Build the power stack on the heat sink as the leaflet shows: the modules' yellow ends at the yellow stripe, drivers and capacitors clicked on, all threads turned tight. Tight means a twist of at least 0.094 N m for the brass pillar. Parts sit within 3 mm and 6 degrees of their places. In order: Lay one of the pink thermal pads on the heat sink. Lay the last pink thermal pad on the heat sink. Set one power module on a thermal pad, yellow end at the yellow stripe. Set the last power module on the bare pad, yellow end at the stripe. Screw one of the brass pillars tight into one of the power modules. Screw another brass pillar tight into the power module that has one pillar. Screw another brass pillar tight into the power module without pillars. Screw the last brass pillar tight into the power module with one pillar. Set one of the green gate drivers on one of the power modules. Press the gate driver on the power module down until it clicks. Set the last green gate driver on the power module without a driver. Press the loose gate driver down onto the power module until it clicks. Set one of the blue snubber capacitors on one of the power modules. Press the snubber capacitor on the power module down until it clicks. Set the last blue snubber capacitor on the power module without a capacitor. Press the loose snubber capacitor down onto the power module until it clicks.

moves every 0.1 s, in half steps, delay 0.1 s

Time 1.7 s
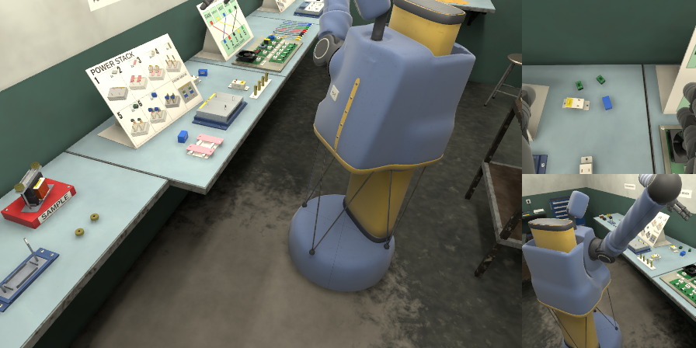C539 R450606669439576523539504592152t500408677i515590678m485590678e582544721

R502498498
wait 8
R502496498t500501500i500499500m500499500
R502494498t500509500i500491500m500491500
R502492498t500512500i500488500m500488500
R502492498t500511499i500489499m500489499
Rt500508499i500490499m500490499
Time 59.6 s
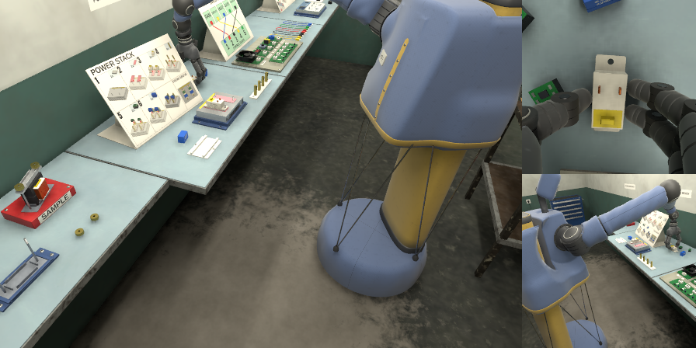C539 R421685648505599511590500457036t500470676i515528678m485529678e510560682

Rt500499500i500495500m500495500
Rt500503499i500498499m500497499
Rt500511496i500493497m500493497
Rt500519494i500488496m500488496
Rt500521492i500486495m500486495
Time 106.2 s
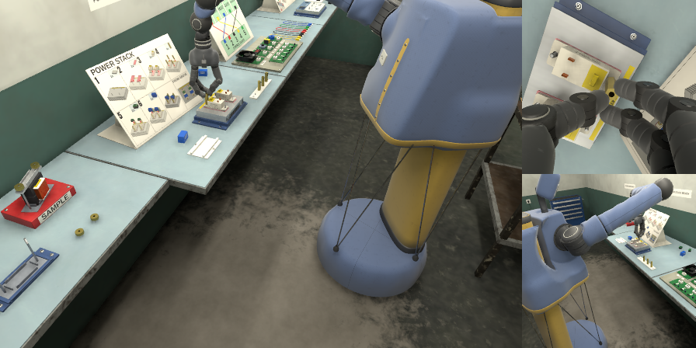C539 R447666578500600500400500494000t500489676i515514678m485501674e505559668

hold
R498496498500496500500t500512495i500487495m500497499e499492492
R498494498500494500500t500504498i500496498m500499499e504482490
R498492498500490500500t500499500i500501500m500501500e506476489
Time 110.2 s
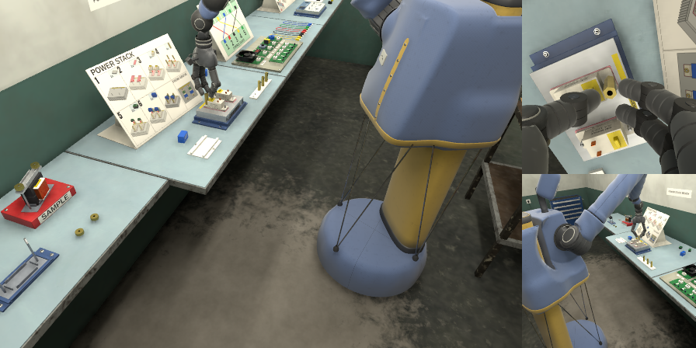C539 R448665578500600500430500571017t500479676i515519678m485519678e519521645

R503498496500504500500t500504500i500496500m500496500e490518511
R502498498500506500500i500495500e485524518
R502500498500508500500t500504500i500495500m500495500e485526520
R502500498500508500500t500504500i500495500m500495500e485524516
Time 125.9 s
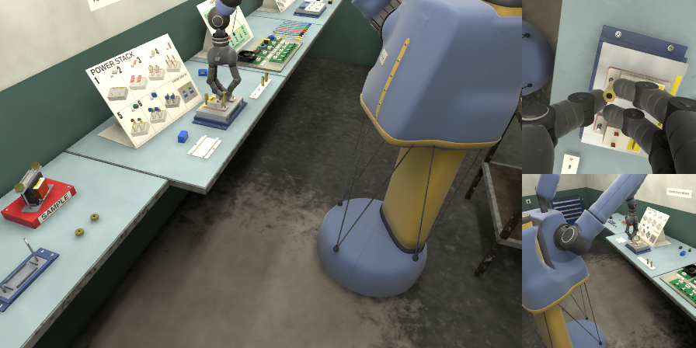C539 R465662571503600496401504516000t500487676i515513678m485504675e522521654

hold
hold
hold
hold
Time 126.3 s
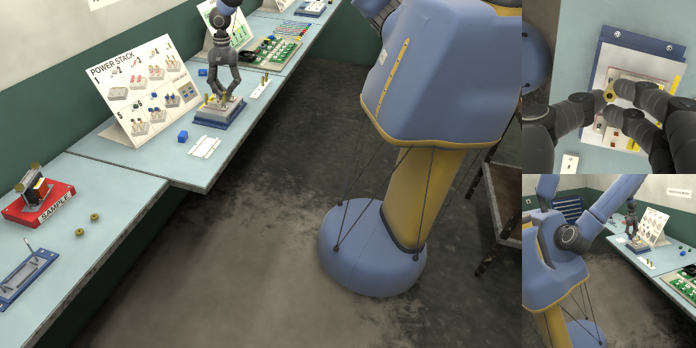C539 R465662571502600496401503516000t500487676i515513678m485504675e522521654

R502502498503502496500e497500483
R500502498505500495500e497494467
R498502498505500493500e496490459
R498504498505500493500e497490457
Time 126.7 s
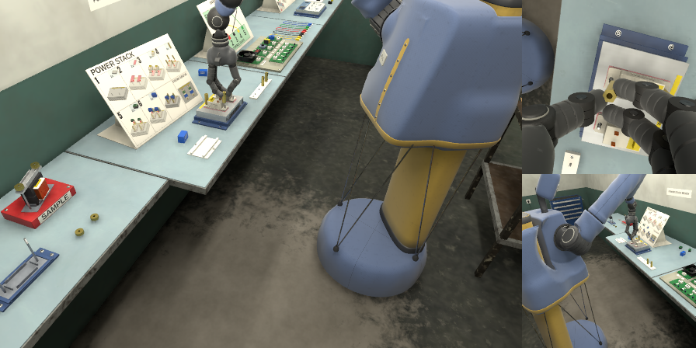C539 R465662571505600497401505516000t500487676i515513677m485504675e522520651

R498506498505500495500
R500508498505500495500e493500467
R502498500498500502500e496506510
Re497508520
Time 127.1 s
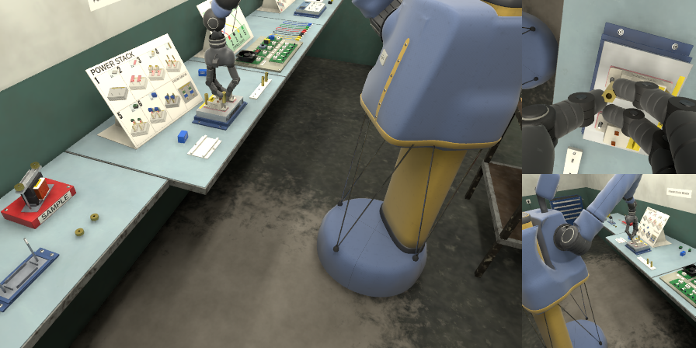C539 R465662571509600500402509516000t500487676i515513677m485504675e522518644

hold
hold
hold
hold
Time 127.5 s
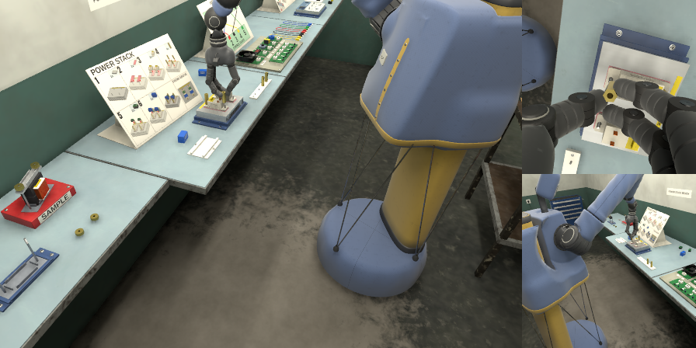C539 R465662571507600498402507516000t500487676i515514678m485504675e522518647

hold
R502500500496500499500
R502500500492500499500
R502500500492500499500e498510524
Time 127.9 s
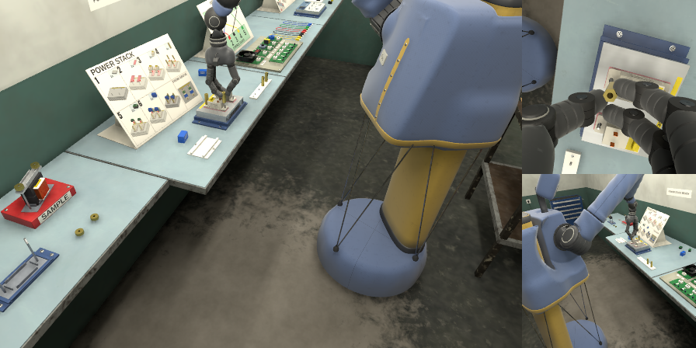C539 R465662571507600496402508516000t500487676i515514678m485504675e522518648

R502502500492500499500e499508520
R502502498492500499500e498510524
R502502500490500500500e498512528
R502502500490500500500
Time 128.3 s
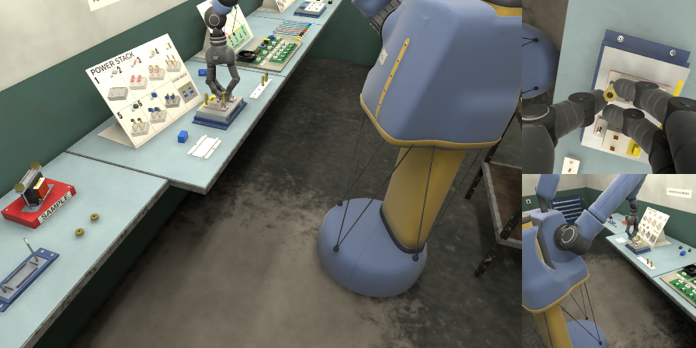C539 R465662571508599490402509515000t500487676i515514678m485504675e523519653

R500502500492502501500
R500502500492500499500e497514520
R502504498492500499500e498512514
R502510498
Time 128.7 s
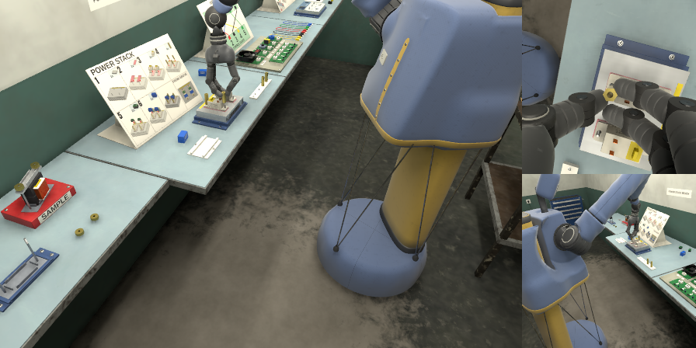C539 R465662571508598484402510514000t500488676i515514678m485504675e523520658

R502496498500500500500
hold
R500498498
hold
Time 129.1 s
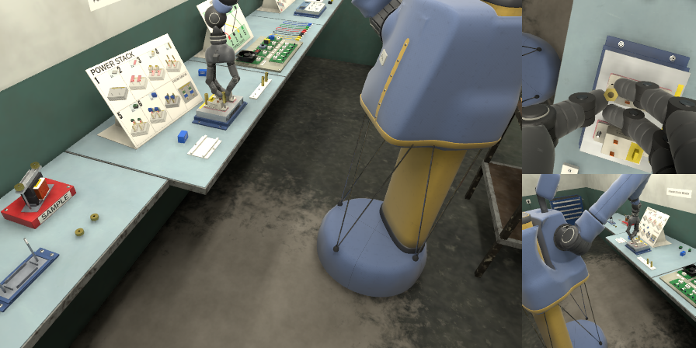C539 R465662571508598483402511514000t500488676i515514678m485504675e524520659

hold
hold
hold
R502498498496500501500
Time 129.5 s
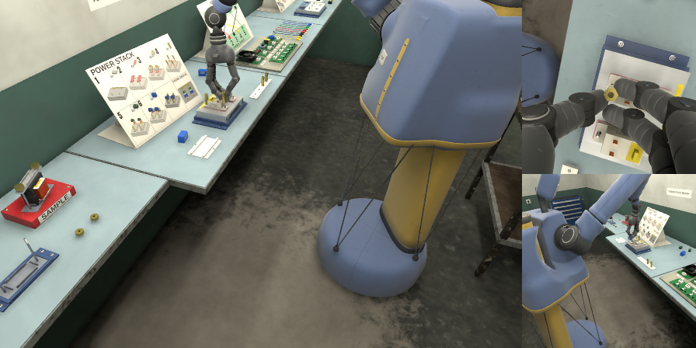C539 R465662571508598483402511514000t500488676i515514678m485504675e524520659

R502498498494500501500
R504498501492500501500e500510524
R504498501490500500500e503508523
R502498500490500500500
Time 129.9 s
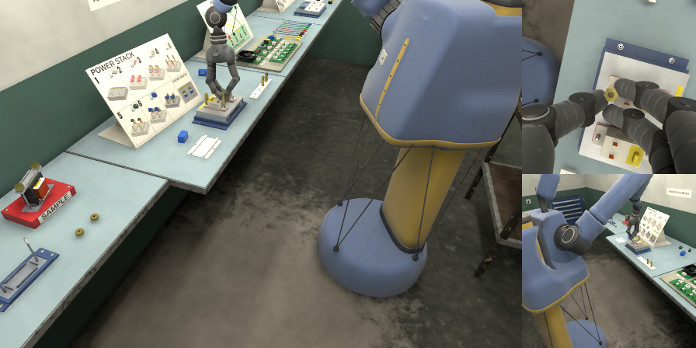C539 R465662571508597479402511513000t500488676i515514678m485504675e524521662

R502498500492500501500e503510523
R502498500491500503500e503508521
R502498500489500502500
R502498500490500500500e503508523
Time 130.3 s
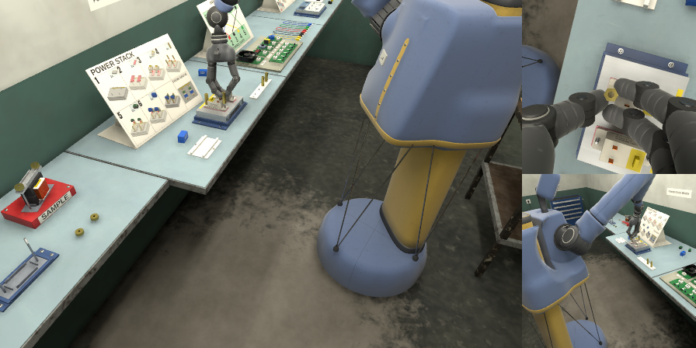C539 R465663571507596473401511513000t500488676i515514678m485504675e526522667

R502500500490500500500
R502498498492500501500e501508516
R504498501491500503500e503510521
R502498500491500503500e503508519
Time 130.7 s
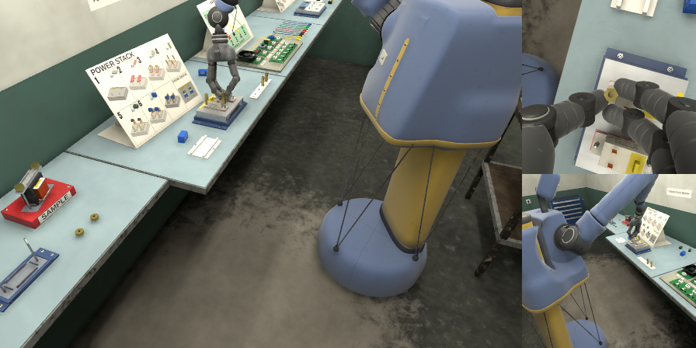C539 R465663572507594466401511512000t500488676i515514678m485504675e527523671

R502498500490500500500
R502502498e496510512
R502508498
R503508496
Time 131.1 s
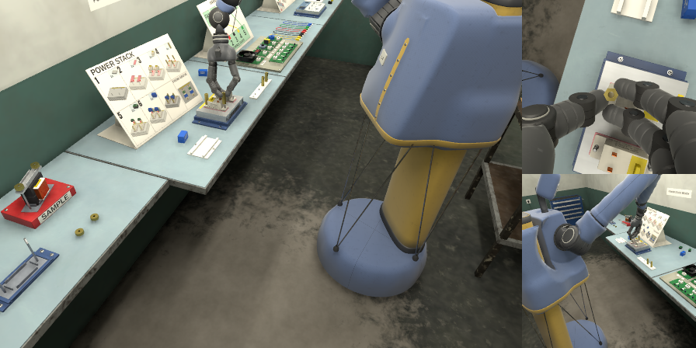C539 R465663572506592461401511511000t500488676i515514678m485504675e528524675

R502508498
R502508498
R502508498
hold
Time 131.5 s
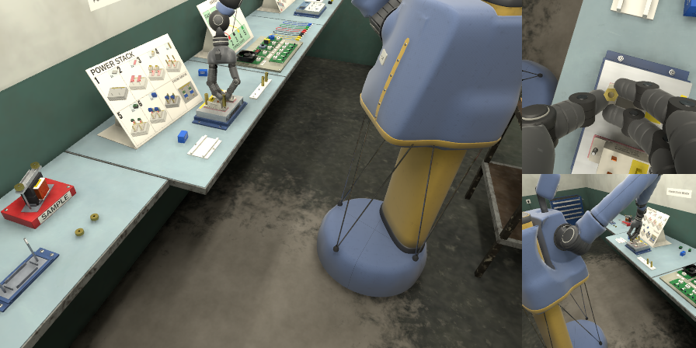C539 R465666572506592461401511511000t500488676i515514678m485504675e527525674

R502500498
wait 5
R502498498
hold
hold
R502498500507526493500e488532522
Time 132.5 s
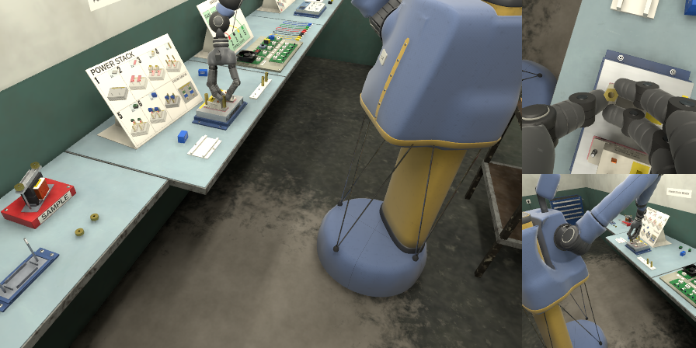C539 R465667572506592461401511511000t500488676i515514678m485504675e526526674

R504500499517554484500e480542523
R507500497524576477500
R509496493526588476500
R510496489527594480500
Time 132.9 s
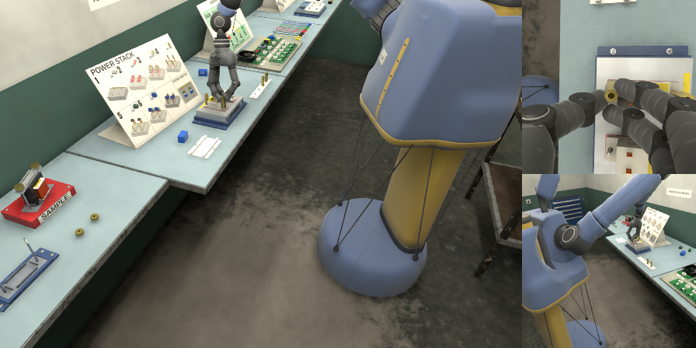C539 R465667572504595468412518544000t500488676i515514678m485504675e524530676

R507496491527596484500e482492447
R507498491527598486500e480492436
R506498489526598490500e478494434
R504498488525598494500e474500431
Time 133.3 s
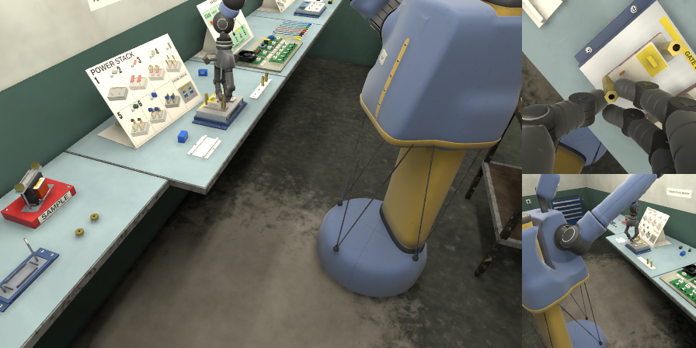C539 R466667571500599484463515592000t500488676i515514678m485504675e520529666

R502498490519598497500e476508450
R499498494512600498500e478518472
R499498496506602499500t500507498i500488496
R497498495504602501500
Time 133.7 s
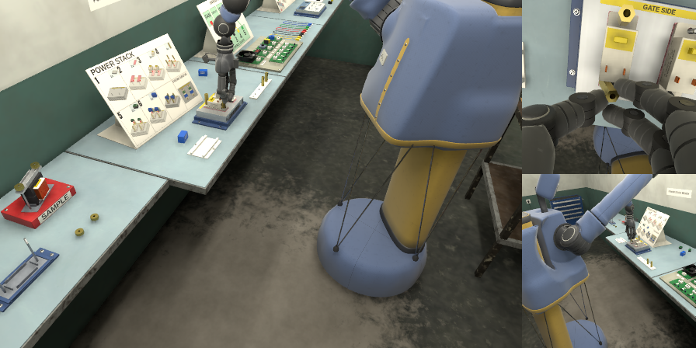C539 R466667569498600497524503597000t500488676i515514678m485504675e516529657

R496498497502604500500e482530499
R494500497502604500500
R496500497502602500500
R496498499502604500500e481530503
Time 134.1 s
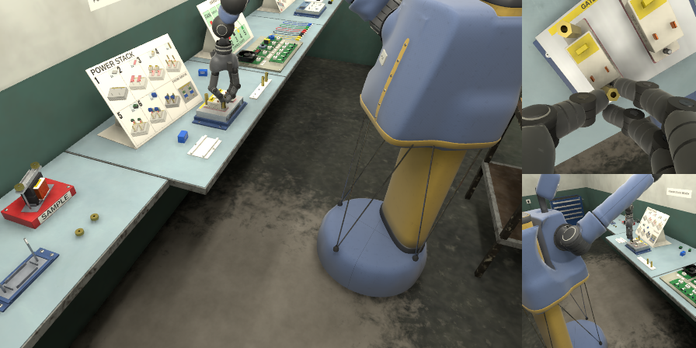C539 R465667568498600501588502547000t500488676i515515680m485504675e513535657

R496498499500606500500
R496498501500606500500e485530506
R496500501500606498500i500486494
R495498503502606498500
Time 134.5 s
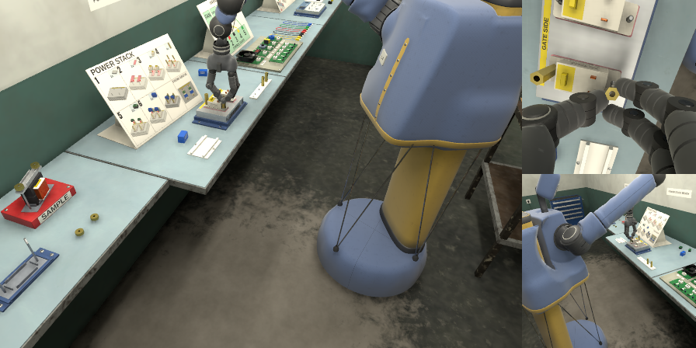C539 R464667568499600502599502483000t500488676i515515679m485504675e510541659

R497498504502604500500e486532510
R497498504502604500500
R499496504502604500500i500488495e492528515
R501498506502602500500
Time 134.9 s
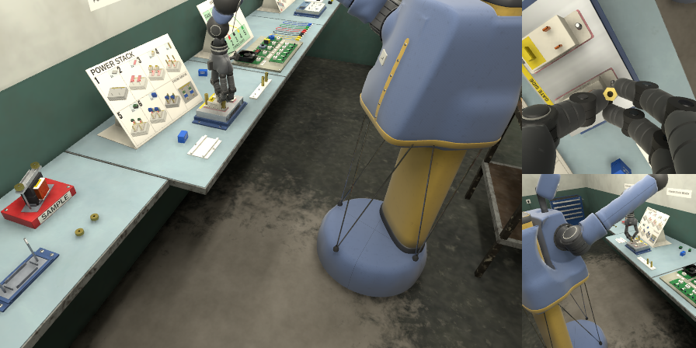C539 R463667569501600502552501415000t500488677i515514679m485504675e507547661

R503498507502602500500e493530519
R503500509502604500500
R503500509502602500500i500489496m500495498e494530523
R505502509502600500500e495528519
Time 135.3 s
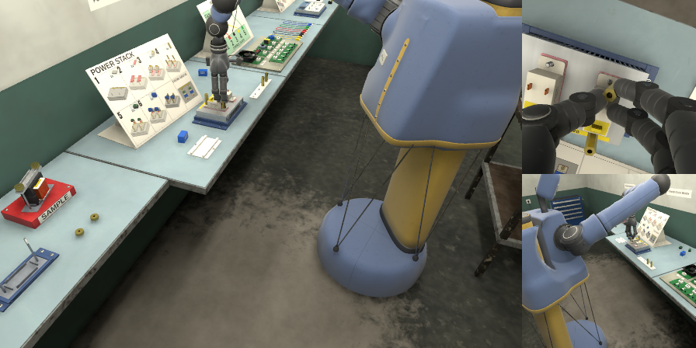C539 R463667570503600501481501402002t500487677i515514678m485510677e506553665

R504504511502600500500e497524520
R506504511502600498500
R502498498500472500500t500509495i500491497m500486495
hold
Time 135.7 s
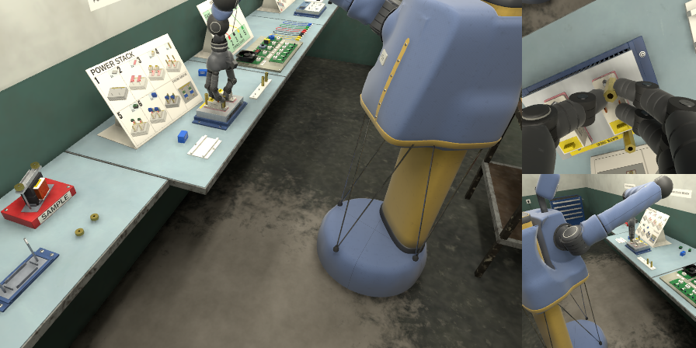C539 R463666570502600498421500438007t500487677i515514678m485520681e506557669

hold
Ri500490497m500488496
hold
R506498501502496498500t500505498i500494498m500495498e500492490
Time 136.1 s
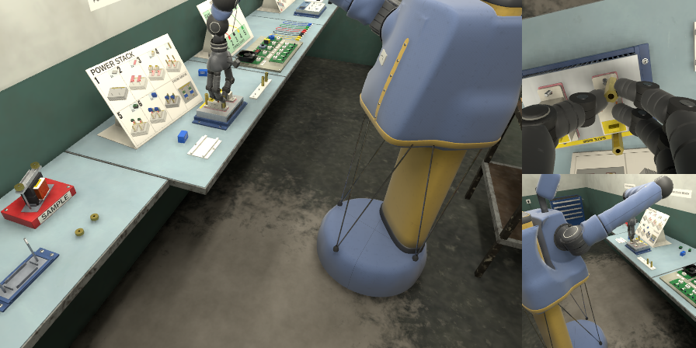C539 R463666570502600498442499418004t500488676i515515678m485514679e506557668

R504498501502494498500t500501500i500499500m500499500e504482490
R504496499502492500500t500499500i500501500m500501500e506478489
R504494499502490500500t500497500i500502500m500503500e506478489
R504494499500484500500t500496499i500503499m500504499e506478491
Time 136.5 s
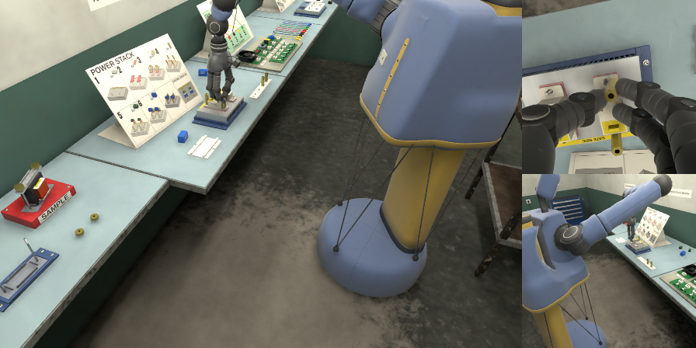C539 R463666570502600499444500417006t500487677i515516679m485515679e506553667

R502496498500472500500t500494499i500505499m500506499
R503498496500454502500t500495500i500503500m500503500
R503498494500426502500i500501500m500501500e504482486
R505496495500406502500i500499500
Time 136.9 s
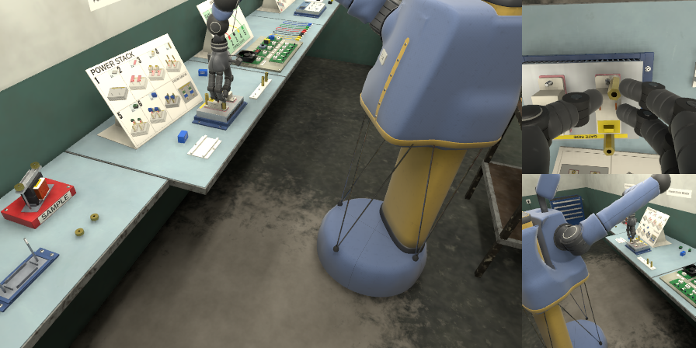C539 R463666570502600499463500407017t500481676i515520678m485520679e508549665

R505496495499402504500
R505498495499404504500m500499499
R503496496500404502500i500499500
R503496496502400502500
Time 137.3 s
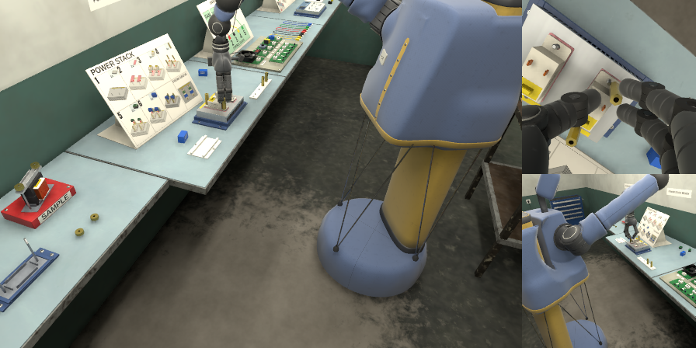C539 R464666569500600500530500405017t500480676i515520678m485520679e509545663

R505498495502396502500
R507498493500394502500e508478487
R507496495500396500500e510476487
R507496497500396500500
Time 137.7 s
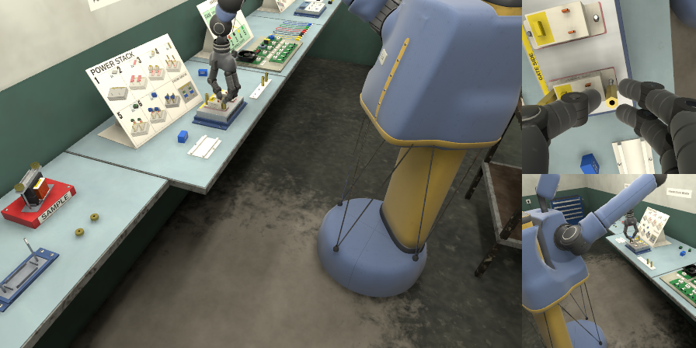C539 R464666569499600500581501442017t500480676i515519678m485519678e511540660

R509496497500394500500e512476490
R509498497498394500500e512474488
R508496499500394500500e512474488
R510496500500396500500e512476488
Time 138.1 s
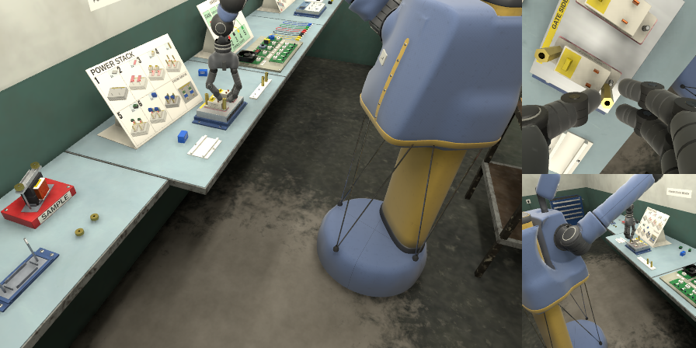C539 R465665568499600499597501523017t500480676i515519678m485519678e514534658

R510498502500394500500e514474488
R508498503498396500500e514474488
R506498503498396500500
R506496503500396500500
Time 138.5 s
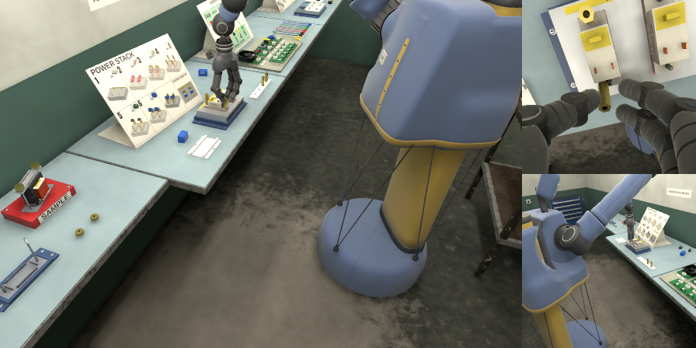C539 R467666569500600499555501584017t500480676i515519678m485519678e517528655

R505496505500398500500e513476482
R503496505498398500500
R501498504498402502500
R501500504500418502500e501498494
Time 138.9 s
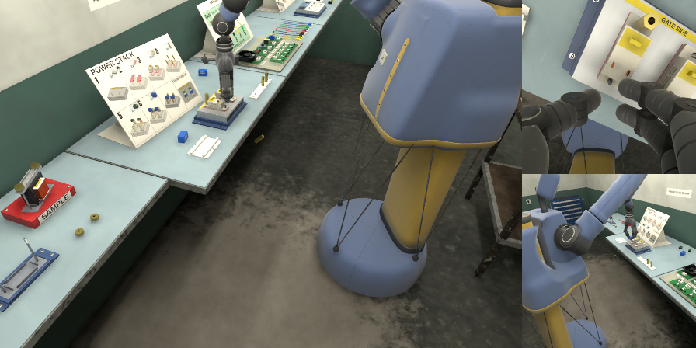C539 R467665570501600499493501600017t500480676i515519678m485519678e520522651

R502498502500436500500e488520514
R502496500500464500500e485526520
R500498500500486500500
hold
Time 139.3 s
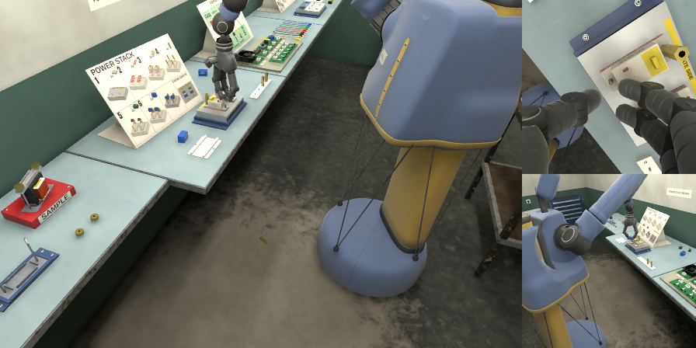C539 R467665571501600499441501581017t500480676i515519678m485519678e520523652

hold
hold
hold
hold
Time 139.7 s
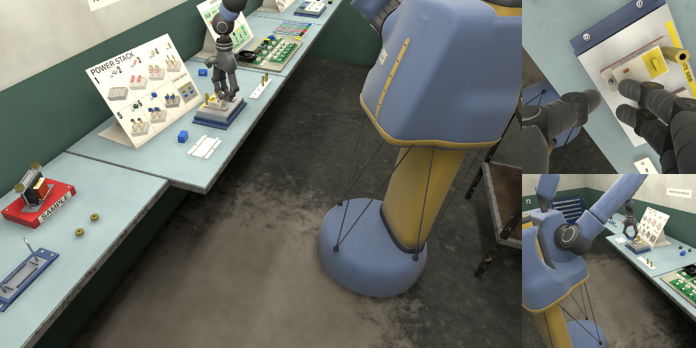C539 R467665571501600499440501580017t500480676i515519678m485519678e519523652

R503498496
hold
hold
hold
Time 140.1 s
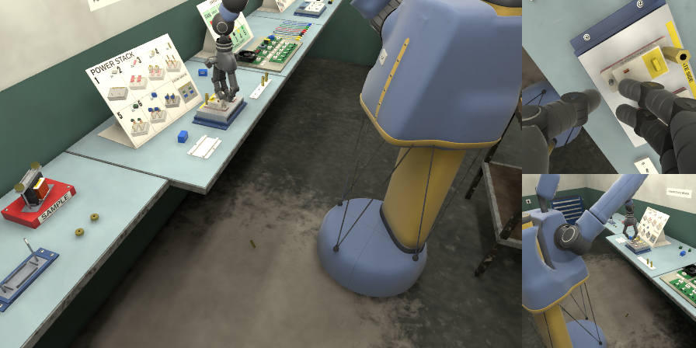C539 R467666571501600499440501580017t500480676i515519678m485519678e519523652

hold
hold
hold
hold
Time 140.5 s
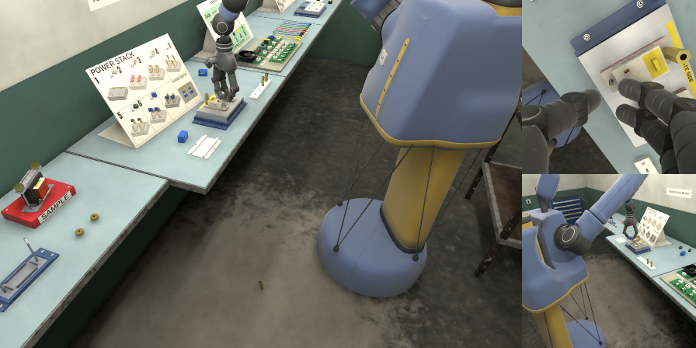C539 R467666571501600499440501580017t500480676i515519678m485519678e519523652

hold
hold
R502496498500504500500t500504500i500495500m500496500e493514509
R502496498500508500500e488522514
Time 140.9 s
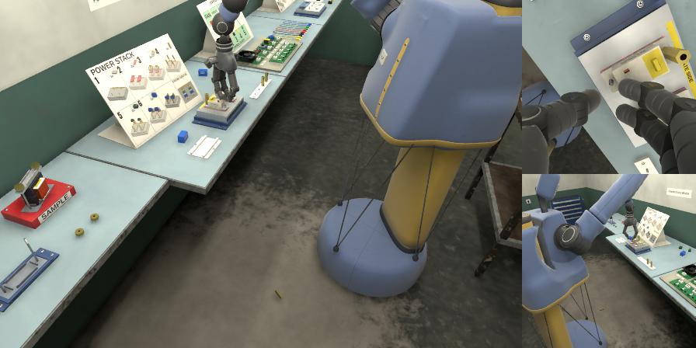C539 R467666571501600499440501580017t500480676i515519678m485519678e519523652

R502498498500508500500t500505500i500495500m500496500e490520513
R503496496500508500500t500505500i500495500m500495500
R503496496500510500500t500504500i500495500
R503496496502510500500t500505500i500495500m500495500
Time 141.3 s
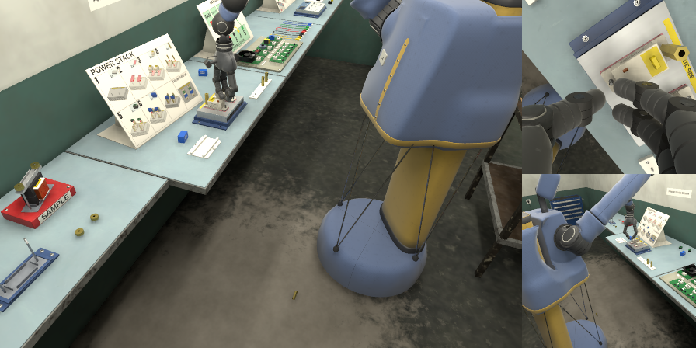C539 R467666570501600499444502583006t500485676i515513678m485514678e518526654

R502498498502512500500t500504500i500495500m500495500
R502498498500516500500t500504500m500495500
R502498498500522500500t500504499i500496499m500497499
R503498496500530500500t500510495i500491496m500492496
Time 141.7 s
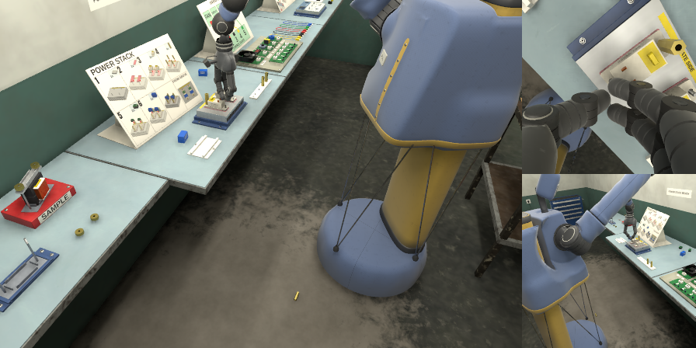C539 R467665570501600499452501588000t500491676i515508678m485508678e518527655

R501496492502556500500t500515492i500487494m500488494
R501496492502582500500t500515492i500488494m500489495e484526510
R499498492502596500500t500508497i500493497m500495498e484528512
R499498494502600500500t500502499i500498499m500499500e484530512
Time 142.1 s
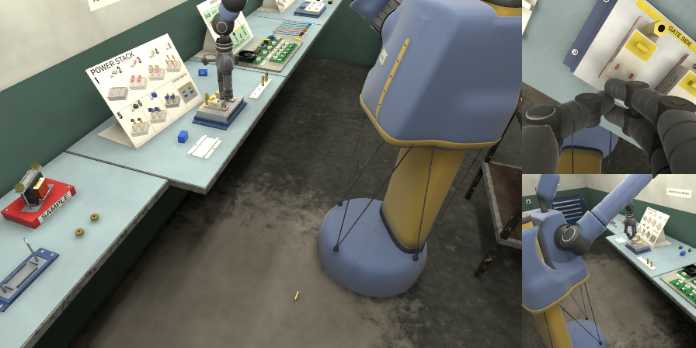C539 R467665570501600499481501598000t500494675i515504677m485505676e516530656

R497498493502602500500t500499500i500501500m500502501
R497498493502604500500t500499500
R499498496502604500500e484532512
R497496495502604502500i500499500
